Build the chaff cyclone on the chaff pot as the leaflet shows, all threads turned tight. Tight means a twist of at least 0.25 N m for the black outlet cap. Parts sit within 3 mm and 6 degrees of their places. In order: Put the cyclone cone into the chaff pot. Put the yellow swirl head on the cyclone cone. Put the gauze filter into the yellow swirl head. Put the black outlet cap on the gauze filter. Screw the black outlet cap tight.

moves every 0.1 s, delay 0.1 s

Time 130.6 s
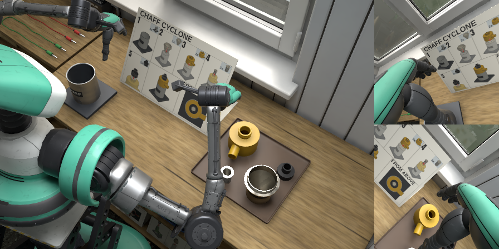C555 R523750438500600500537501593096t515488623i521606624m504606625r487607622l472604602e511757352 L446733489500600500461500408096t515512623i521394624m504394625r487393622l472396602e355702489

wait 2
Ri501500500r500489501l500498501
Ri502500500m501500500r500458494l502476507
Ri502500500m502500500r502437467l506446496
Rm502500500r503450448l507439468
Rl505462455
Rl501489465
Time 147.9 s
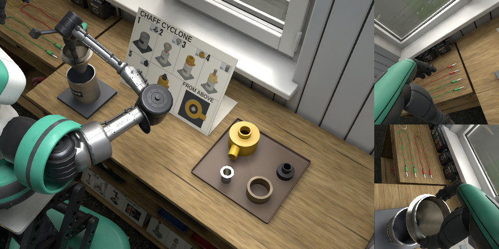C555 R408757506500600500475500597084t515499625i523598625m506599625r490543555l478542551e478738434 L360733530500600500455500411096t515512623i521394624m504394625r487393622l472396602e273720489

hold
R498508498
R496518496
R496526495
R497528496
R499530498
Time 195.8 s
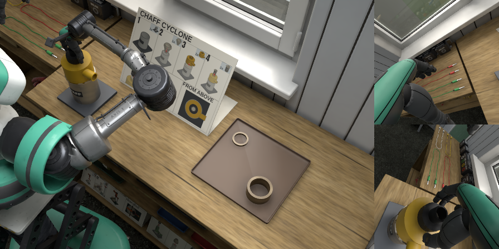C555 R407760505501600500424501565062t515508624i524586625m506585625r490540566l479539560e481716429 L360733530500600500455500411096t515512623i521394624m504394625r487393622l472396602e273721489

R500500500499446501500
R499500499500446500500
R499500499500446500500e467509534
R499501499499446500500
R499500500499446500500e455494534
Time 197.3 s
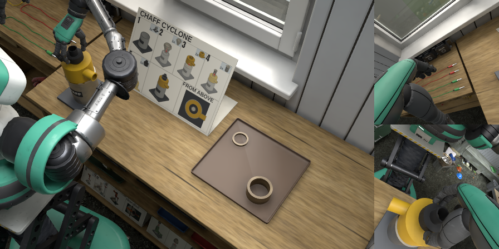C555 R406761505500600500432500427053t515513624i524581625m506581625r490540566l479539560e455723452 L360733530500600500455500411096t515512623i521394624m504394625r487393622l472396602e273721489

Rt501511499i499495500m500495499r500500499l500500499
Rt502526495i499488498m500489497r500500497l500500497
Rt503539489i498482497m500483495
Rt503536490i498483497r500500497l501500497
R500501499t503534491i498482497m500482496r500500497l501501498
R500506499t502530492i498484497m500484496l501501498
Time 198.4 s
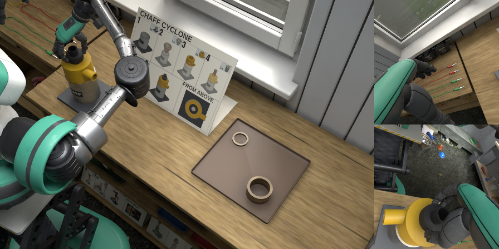C555 R406761505500600501404501471048t514515624i524578625m506579625r490541558l479540553e468723444 L360733529500600500455500411096t515512623i521394624m504394625r487393622l472396602e273721489

R501507502500555500500i499493499r500501498e536493465
R501507502500555501500t502520497i498490499m500490498l500501499e529486467
R501506502500554501500t502525495i498487498m500487497r500501499e522479469
R502506502500553501500t501526495r500502499
R502506502500552500500
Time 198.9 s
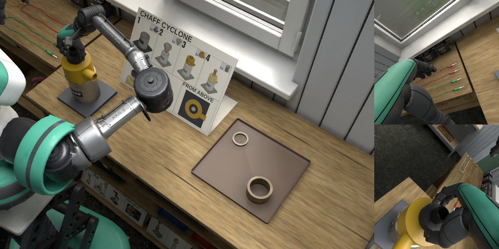C555 R406761505501600500420501560048t516515624i525578625m506579624r490542556l478542551e481714429 L360733529500600500455500411096t515512623i521394624m504394625r487393622l472396602e273721489

R501506502500551500500
R501506502501550500500e489467497
R502506502501550501500e482470505
R502506502500551500500t501525495i498488499m500489498e476474513
R502506502500553500500e469477520
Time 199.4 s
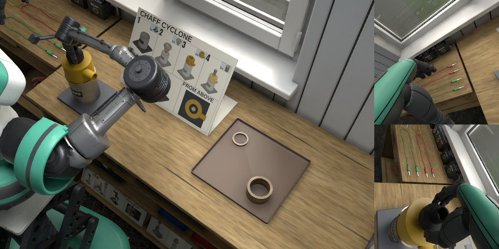C555 R406762505500600499494501600048t516515624i525578625m506579624r490543556l478542551e474699428 L360733529500600500455500411096t515512623i521394624m504394625r487393622l472396602e273721489

R502506501500554500500e463481525
R503506501500555500500t501523496i498489498m500490498e458486528
R503506501500555500500i498490498e457491528
R503507500499555499500t501522497i498490499e456497528
R503506499499555499500t501522497i498491499m500491499e459503526
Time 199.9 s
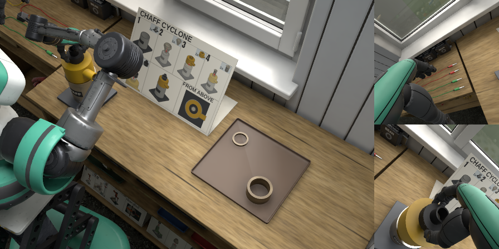C555 R407762506499600500577501564048t515514624i524577625m506578624r490543556l478542551e455692440 L360733529500600500455500411096t515512623i521394624m504394625r487393622l472396602e273721489

R502506498499551499500e463507523
R502507498499533499500
R502507498499514499500
R502506498
hold
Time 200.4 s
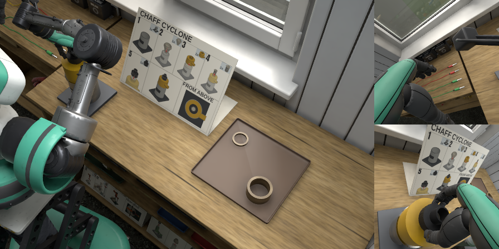C555 R407761506500600501598500521048t515514624i524577625m506578625r490543556l478542551e445694446 L360733529500600500455500411096t515512623i521394624m504394625r487393622l472396602e273721489

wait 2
R500502498t501511499i499495500m500495500
R499498498t500499500i500499500m500499500
Ri500501500m500501500
R499499499500497500500t500498500i500501500m500501500
R499499499500479500500t500499500i500502500m500502500
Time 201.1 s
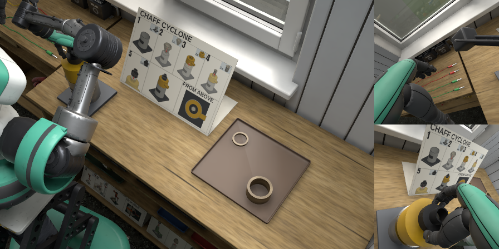C555 R407761505500600500598500521052t516512624i524579625m506580625r490543556l478542551e445694446 L360733530500600500455500411096t515512623i521394624m504394625r487393622l472396602e273721489

R500499500500460500500t500498500i500503500m500503500e527493483
R501499500500449500500t499496500i500506500m500505500r500498504l500499503
R502499500501447500500i499505500r500499504
R501499500501446500500r500498507l501498506e544507473
R501500500500446500500
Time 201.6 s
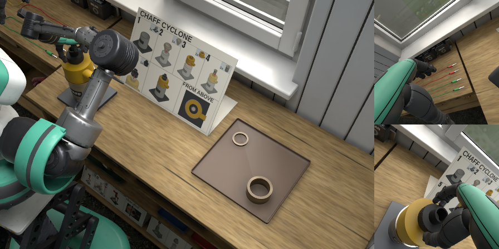C555 R407761505500600499559500581061t515508624i524585626m506585626r490542559l478541554e463693436 L360733530500600500455500411096t515512623i521394624m504394625r487393622l472396602e273721489

R500500500500446500500r499500503l500500503e540518474
R501500500500446500500r500500502l500500502
R501499500501448500500r500500502
R501500500501450501500e522527488
R501500501500451501500r500500501l500500501
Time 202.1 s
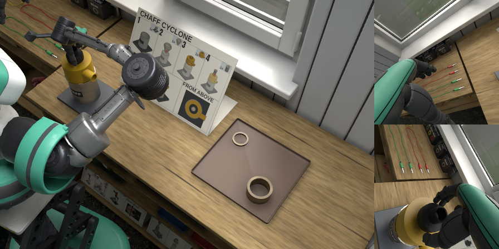C555 R407761505501600500471501596062t515508624i523585625m506585625r490541565l478539559e479704426 L360733530500600500455500411096t515512623i521394624m504394625r487393622l472396602e273721489

R501499501500451501500e510540506
R501499501500450500500
R501501500499448501500
R500501500499446501500
R499500500499446501500
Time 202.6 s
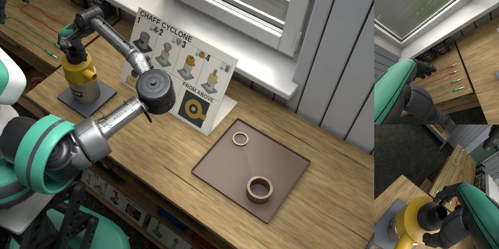C555 R407761505501600500408501539062t515508624i523586625m506586625r490541565l478539559e479722433 L360733529500600500455500411096t515512623i521394624m504394625r487393622l472396602e273721489

R499500500500446500500e469511534
R499500500500446500500
R499499500500446500500e457496534
R499499499499446499500
R499499499499459499500
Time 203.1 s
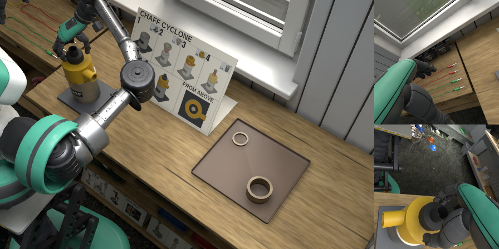C555 R407761506499600501414500449062t515508624i523586625m506586625r490541565l478539559e460724449 L360733530500600500455500411096t515512623i521394624m504394625r487393622l472396602e273721489

R499500499499479499500
R500500499500494499500
hold
hold
Rt500503500i500497500m500497500
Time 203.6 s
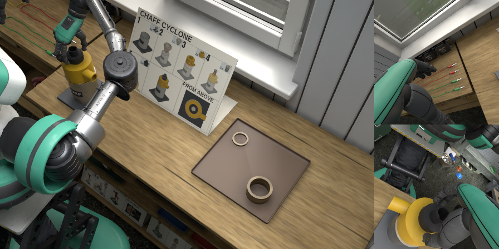C555 R407761505499600500432500427062t515508624i523586625m506586625r490541565l478539559e455724452 L360733530500600500455500411096t515512623i521394624m504394625r487393622l472396602e273721489

Rt500505500i500495500m500495500
Rt500505500m500495500
Rt500505500i500495500m500495500
Rt500504500i500495500m500495500
Rt500499500i501500500m500499500
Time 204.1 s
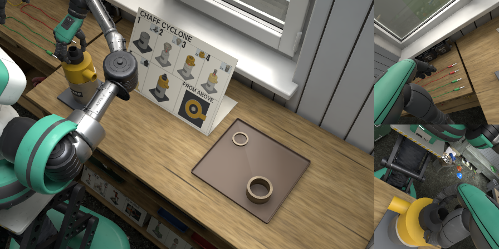C555 R407761505500600500432500427052t515513624i524579626m506579626r490541565l478539559e455724452 L360733530500600500455500411096t515512623i521394624m504394625r487393622l472396602e273721489

Rt501515498i500494499m500493498r500500499l501500499
Rt502530494i499487498m500487496r500500497l501500497
R501500500t503539489i498482496m500482494
R501504500t503536490i498483497m500483495r500500497l501500497
R501507499500505500500t503534491i498482497m500482495r500500497e506501497
R501507500500523500500t503530493i498484498m500484496l500500498e522501488
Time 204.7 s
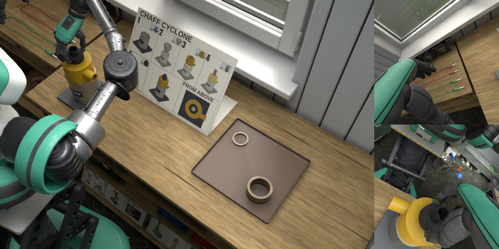C555 R407761505500600500432500427048t515516624i524579625m506579625r490541562l479540556e456724452 L360733530500600500455500411096t515512623i521394624m504394625r487393622l472396602e273721489

R501507500500542500500t503526494i499487498m500486497r500500497l500500498e538503477
R501507501500552500500t503522496i499489499m500489498l500500498e544503470
R501507501500554500500t503518497i499491499m500491498r500501497l500501498e543500465
R501507502500555501500t503515498i499492499m500491499l500501498e538495465
R501507502500555501500t502514498i499492499m499492499e532488465
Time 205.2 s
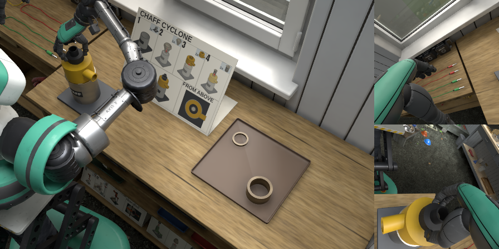C555 R407762505501600501400501493049t515515624i524579625m507579625r490541558l479540553e474722438 L360733529500600500455500411096t515512623i521394624m504394625r487393622l472396602e273721489

R502506502500555501500t501516498m499491499r499501499l500501499
R502506502500554501500t500521497i498489499m499489498
R501506502500552501500t500524496i498487499m500488498l500501499
R501506502500550500500t500525495r500501499e498467488
R501506502500550500500e489464496
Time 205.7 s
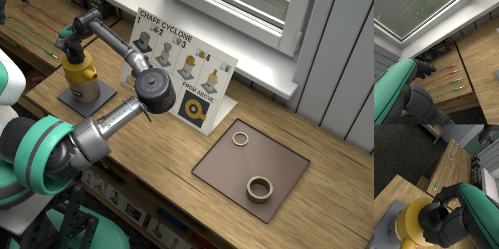C555 R407762505500600500434500575048t516514624i524578625m506578625r490542557l478542551e481709426 L360733529500600500455500411096t515512623i521394624m504394625r487393622l472396602e273721489

R501506502500550500500t500523496i498489498m500490498
R502506502500551501500
R502506502500553500500t500521497i499491499m500491498
R502506502500554500500e464480525
R502506502500555500500e459482527
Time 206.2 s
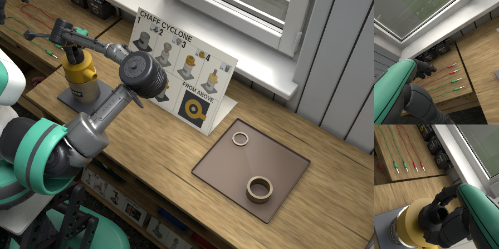C555 R407762506500600500516500599049t515514624i524577625m506577625r490543556l478542551e469696432 L360733529500600500455500411096t515512623i521394624m504394625r487393622l472396602e273721489

R503506501500555500500e457488528
R503506500499555500500e457495528
R503506500499554499500e457500527
R503506499498554499500t503523497e460506525
R503506499499540499500e471507518
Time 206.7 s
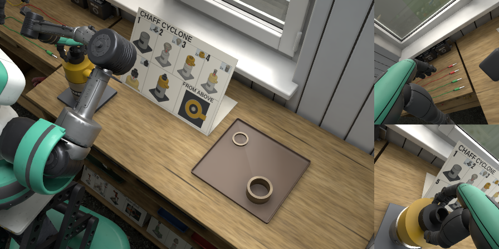C555 R407762506499600501589500546049t514513624i524577625m506577625r490543556l478542551e449693444 L360733529500600500455500411096t515512623i521394624m504394625r487393622l472396602e273721489

R502506499
R502506499499505500500
hold
R502506500
R501504500t501515498i499495499m500495499
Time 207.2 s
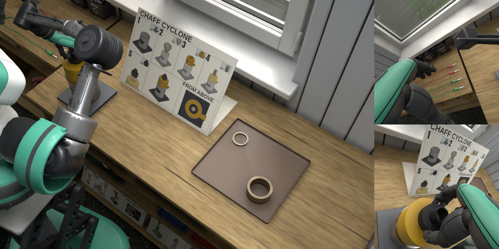C555 R408762506500600500598500521049t516513624i524577625m506577625r490543556l478542551e446694446 L360733529500600500455500411096t515512623i521394624m504394625r487393622l472396602e273721489

R500500499500500500500t500503500i500499500m500499500
R499497498t500499500i500501500m500501500
Rt500498500i500501500m500501500
R499498499500494500500t500498500i500502500m500502500
R499499500500475500500t500498500i500502500m500502500
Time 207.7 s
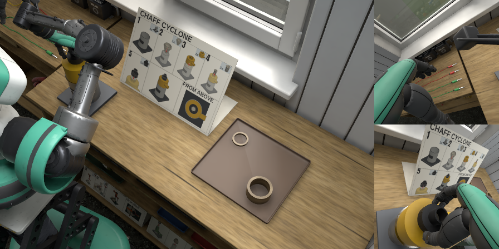C555 R407761505500600500597500523054t516510624i524579625m506579625r490543556l478542551e446694446 L360733530500600500455500411096t515512623i521394624m504394625r487393622l472396602e273721489

R500499500500457500500t500496500i500506500m500506500r500499502l500499501e530493481
R501499500500448500500t499498500m500506500r500497503l501497503
R501499500501447500500r500498506l500499504
R501500500501446500500r500499504l500499503e544510473
R501500500500446500500r500500503l500501504
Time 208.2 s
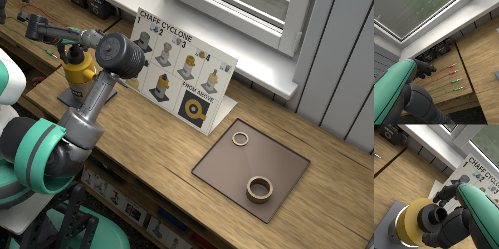C555 R407761505500600500547501588062t515508624i524585625m506586625r490540561l478540555e464694435 L360733530500600500455500411096t515512623i521394624m504394625r487393622l472396602e273721489

R501500500500446500500i499500500r500500502l501499504e540519473
R501500500500447500500r500500502l501499504
R501500500500449500500r500500502
R501500500500450501500r500500502
R501500501500451501500r500500502
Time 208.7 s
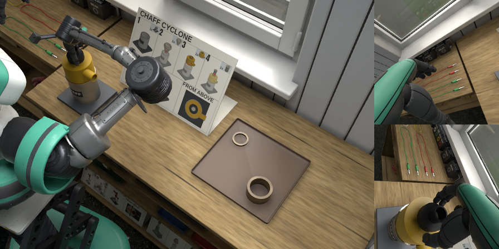C555 R407761505501600499460501591063t515508624i523585625m506586625r490540565l479539559e480706426 L360733530500600500455500411096t515512623i521394624m504394625r487393622l472396602e273721489

R500500501500451501500e508538507
R500500500500449501500
R500500500499447501500
R500500500499446501500
R499500500499446500500
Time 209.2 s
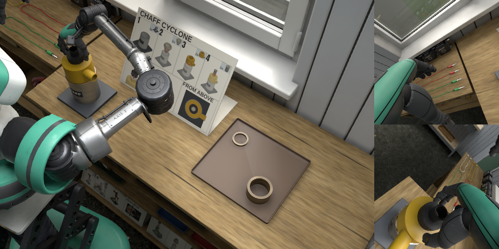C555 R408761505501600500404501526063t515508624i523585625m506586625r490540566l479539560e478722434 L360733530500600500455500411096t515512623i521394624m504394625r487393622l472396602e273721489

R499500499500446500500e467510535
R499500499500446500500
R499500499499446500500e456495533
R499500499499447499500
R499499499499463499500
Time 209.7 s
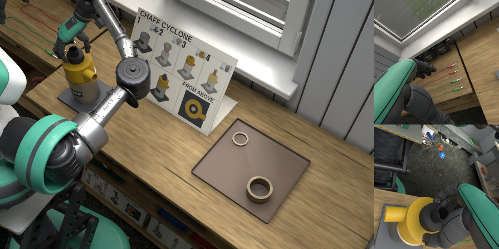C555 R408761506500600501421500438063t515508624i523585625m506586625r490540566l479539560e459724450 L360733530500600500455500411096t515512623i521394624m504394625r487393622l472396602e273721489

R499500499499483499500
hold
hold
hold
R499499500500500500500t500504500i500495500m500496500
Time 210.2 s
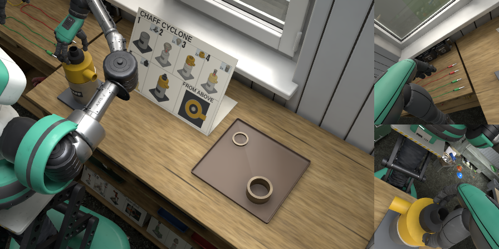C555 R407761505500600500431500427063t515508624i523585625m506586625r490540566l479539560e455724452 L360733530500600500455500411096t515512623i521394624m504394625r487393622l472396602e273721489

Rt500505500m500495500
R500500500i500495500m500495500
Rt500504500i500495500m500495500
Rt500504500m500495500
Rt500504500i500501500m500501500
Rt501510499i500495500m500496499l500500499
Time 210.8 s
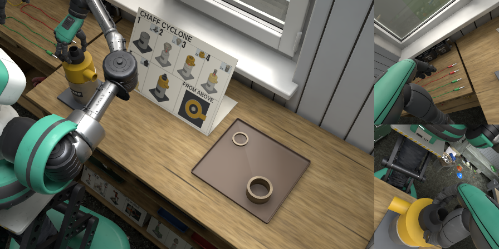C555 R407761505500600500432500427051t515513625i523579625m506580625r490540566l479539560e455724452 L360733530500600500455500411096t515512623i521394624m504394625r487393622l472396602e273721489

Rt502525495i499488498m500488497r500500497l500500498
Rt503537490i499480496m499481495l501500497
Rt503534490r500500497
R500501499t502532491r500500497l501501497
R499505499t502528493i498484497m500485496r500500497
R499507499500508500500t502524495i498487498m500487497r500500497l500500498e508501497
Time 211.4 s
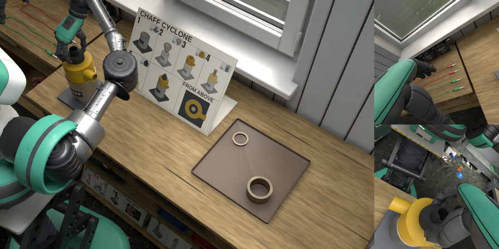C555 R407761505500600500432500427047t515515624i524577625m506579625r490540561l479539555e455724452 L360733530500600500455500411096t515512623i521394624m504394625r487393622l472396602e273721489

R500507500500527499500t501520497i499490499m500490498r500500497l500500498e525502486
R500507501500544500500t501517498i499492499m500492499l500500498e539503476
R501506501500553500500t501516498i499493499m500493499r500501498l500501498e545503468
R501506501500554501500t501515498e542499466
R501506502500555501500t501518498i499492499m500492499r500501499l500501499e537494465
